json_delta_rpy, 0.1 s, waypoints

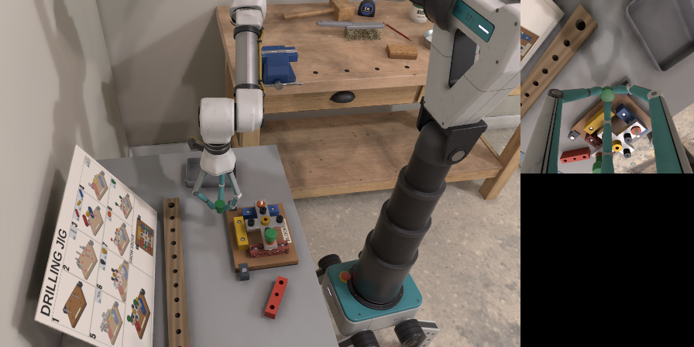R 531 -90 68, -1 0 -100, -98 -19 1, 22, tips 0 -17 198, 16 9 199, -15 9 198. Camera 660 639 944, -21 -67 -72, -97 25 5

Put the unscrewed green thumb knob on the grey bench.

{"arm": {"position": {"x": 33.0, "y": -8.7, "z": -32.0}, "rotation": {"roll": 0.3, "pitch": -0.5, "yaw": -19.8}, "grip": 0.05, "thumb": {"thumb_x": 0.0, "thumb_y": 20.0, "thumb_z": -7.0}, "index": {"index_x": -30.3, "index_y": -14.5, "index_z": -14.0}, "middle": {"middle_x": 26.8, "middle_y": -16.4, "middle_z": -12.0}}}
